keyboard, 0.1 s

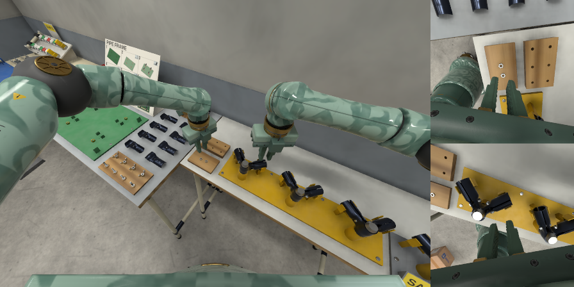R 158 423 304, 0 100 0, 100 0 1, 15. L -51 490 391, 1 100 0, 80 0 61, 16. Base. Head 0 50. Camera 586, 0 77 64, 100 0 0

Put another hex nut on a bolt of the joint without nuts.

L> f11
